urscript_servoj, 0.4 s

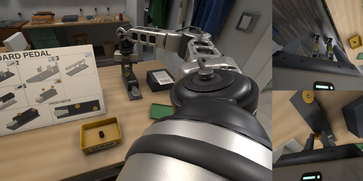R joints 67 81 -68 77 -93 89 -120, 401 -553 85, 0 0 -100, -90 -43 0, 25. L joints 132 43 -102 107 -56 98 -117, 367 168 315, 0 0 -100, 0 -100 0, 110. Torso joints 386. Base. Head -61 40. Camera 81 -74 449, 37 -67 -64, -87 -49 0
servoj([1.1760, 1.4055, -1.1869, 1.3457, -1.6314, 1.5476, -2.0923]) # right
rq_move(196) # right
servoj([2.3053, 0.7576, -1.7756, 1.8667, -0.9779, 1.7163, -2.0426]) # left
rq_move(0) # left
set_torso([0.386])
set_base([0.000, 0.000, 0.0000])
set_head([-1.0636, 0.6967])

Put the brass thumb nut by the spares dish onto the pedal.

servoj([1.1585, 1.4009, -1.1944, 1.3389, -1.6302, 1.5230, -2.0944]) # right
rq_move(222) # right
set_base([0.000, 0.000, -0.0002])
